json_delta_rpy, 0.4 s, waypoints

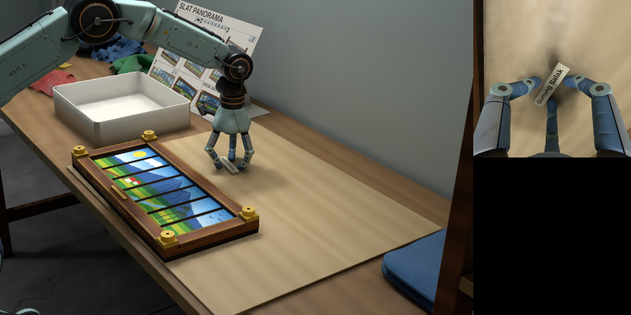R 593 -105 824, -1 1 -100, 99 -17 -1, 43, tips 0 -29 147, 26 14 146, -25 14 146. Base. Camera -250 -1373 1561, 51 75 -43, 83 -55 2

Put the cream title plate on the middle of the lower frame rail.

{"arm": {"position": {"x": -0.4, "y": 0.2, "z": -2.7}, "rotation": {"roll": 0.3, "pitch": -0.6, "yaw": -0.2}, "grip": 0.27, "thumb": {"thumb_x": 0.0, "thumb_y": 5.0, "thumb_z": 0.0}, "index": {"index_x": -4.3, "index_y": -2.0, "index_z": 0.1}, "middle": {"middle_x": 3.7, "middle_y": -2.0, "middle_z": 0.1}}, "base": {"forward": -0.5, "left": 0.7, "turn_left": 0.0}}
